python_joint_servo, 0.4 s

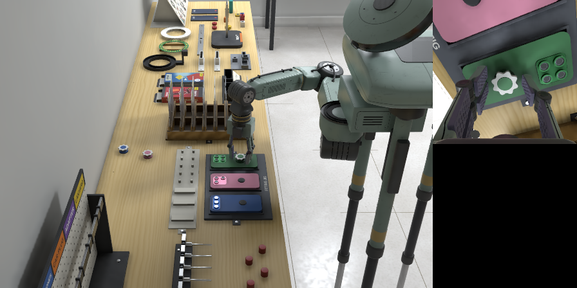R joints 99 94 -78 134 101 -96 -34, 515 -178 45, 0 0 -100, 94 -34 0, 50. Torso joints 619. Base. Camera 591 1365 1120, 0 -83 -55, -100 0 -1
arm.servo_j([1.725, 1.642, -1.367, 2.336, 1.760, -1.668, -0.593])
arm.gripper.move(0.050)
torso.move(0.619)
base.move(0.000, 0.000, 0.000)

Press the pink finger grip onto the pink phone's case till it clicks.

arm.servo_j([1.650, 1.686, -1.308, 2.225, 1.820, -1.706, -0.614])
